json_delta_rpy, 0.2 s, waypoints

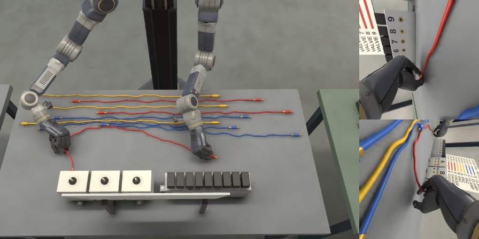R 584 -408 20, 73 -6 -68, 12 99 4, 10, tips 15 29 124, 15 64 125, 7 44 74, -9 40 66, -21 39 60. L 602 213 12, 28 68 -68, -94 33 -5, 0, tips 14 -37 124, 15 -60 126, 6 -44 71, -10 -40 63, -21 -39 56. Base. Camera 1076 81 1202, -47 1 -88, 1 100 0

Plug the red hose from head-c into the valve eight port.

{"right": {"position": {"x": -0.1, "y": 0.2, "z": 0.1}, "rotation": {"roll": -0.1, "pitch": 0.0, "yaw": 0.2}, "thumb": {"thumb_x": -0.1, "thumb_y": 0.2, "thumb_z": 0.0}, "index": {"index_x": -1.0, "index_y": -0.4, "index_z": 0.6}, "middle": {"middle_x": -0.1, "middle_y": -0.1, "middle_z": 0.0}, "little": {"little_x": 0.2, "little_y": 0.0, "little_z": 0.2}}, "left": {"position": {"x": -1.2, "y": -7.1, "z": 2.0}, "rotation": {"roll": 0.4, "pitch": 0.5, "yaw": -6.4}, "thumb": {"thumb_x": 2.1, "thumb_y": -8.1, "thumb_z": -2.1}, "index": {"index_x": 1.9, "index_y": 11.2, "index_z": -3.4}, "middle": {"middle_x": 0.0, "middle_y": -0.1, "middle_z": -4.5}, "ring": {"ring_x": 0.0, "ring_y": 0.0, "ring_z": -4.5}, "little": {"little_x": 0.2, "little_y": -0.5, "little_z": -1.6}}, "base": {"forward": 0.5, "left": -0.5, "turn_left": 0.0}}
